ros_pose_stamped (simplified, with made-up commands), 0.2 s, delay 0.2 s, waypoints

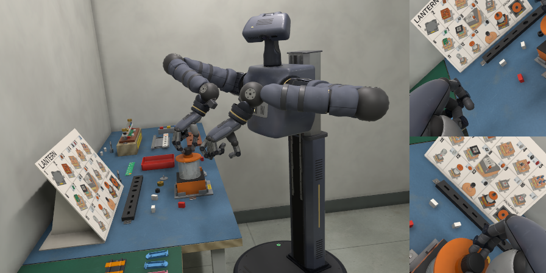R 458 31 166, 1 1 -100, 99 -16 0, 22, tips 15 29 124, 23 66 125, 6 66 125, -10 43 56, -22 42 51. L 448 291 191, 0 0 -100, -91 42 0, 30, tips 16 -16 107, 16 -78 107, 6 -44 74, -10 -41 66, -21 -39 60. Base. Camera 904 1241 555, -38 -89 -26, -91 41 -9
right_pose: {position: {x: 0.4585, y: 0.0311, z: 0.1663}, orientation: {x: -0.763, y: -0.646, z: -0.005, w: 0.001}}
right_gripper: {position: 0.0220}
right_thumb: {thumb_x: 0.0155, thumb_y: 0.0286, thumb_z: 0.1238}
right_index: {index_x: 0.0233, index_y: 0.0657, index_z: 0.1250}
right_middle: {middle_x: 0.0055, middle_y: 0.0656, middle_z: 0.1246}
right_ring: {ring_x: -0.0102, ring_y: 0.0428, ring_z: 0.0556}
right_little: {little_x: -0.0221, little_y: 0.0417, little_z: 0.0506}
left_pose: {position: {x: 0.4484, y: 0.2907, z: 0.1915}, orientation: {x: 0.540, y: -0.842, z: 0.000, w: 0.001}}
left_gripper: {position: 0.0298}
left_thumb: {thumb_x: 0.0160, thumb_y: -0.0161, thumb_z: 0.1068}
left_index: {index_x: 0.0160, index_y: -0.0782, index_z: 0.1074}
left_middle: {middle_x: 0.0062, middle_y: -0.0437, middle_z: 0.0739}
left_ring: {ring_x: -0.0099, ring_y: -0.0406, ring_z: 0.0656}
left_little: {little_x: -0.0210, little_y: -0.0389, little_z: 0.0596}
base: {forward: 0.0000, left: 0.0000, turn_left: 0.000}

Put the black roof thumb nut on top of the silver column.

right_pose: {position: {x: 0.4588, y: 0.0311, z: 0.1649}, orientation: {x: -0.841, y: -0.541, z: 0.001, w: -0.002}}
right_gripper: {position: 0.0081}
right_thumb: {thumb_x: 0.0177, thumb_y: 0.0445, thumb_z: 0.1191}
right_index: {index_x: 0.0221, index_y: 0.0578, index_z: 0.1229}
right_middle: {middle_x: 0.0055, middle_y: 0.0591, middle_z: 0.1225}
right_ring: {ring_x: -0.0104, ring_y: 0.0430, ring_z: 0.0552}
right_little: {little_x: -0.0215, little_y: 0.0418, little_z: 0.0514}
left_pose: {position: {x: 0.4491, y: 0.2906, z: 0.1916}, orientation: {x: 0.540, y: -0.842, z: 0.000, w: 0.002}}
left_gripper: {position: 0.0300}
left_thumb: {thumb_x: 0.0157, thumb_y: -0.0153, thumb_z: 0.1067}
left_index: {index_x: 0.0158, index_y: -0.0784, index_z: 0.1071}
left_middle: {middle_x: 0.0062, middle_y: -0.0436, middle_z: 0.0732}
left_ring: {ring_x: -0.0100, ring_y: -0.0408, ring_z: 0.0647}
left_little: {little_x: -0.0207, little_y: -0.0390, little_z: 0.0598}
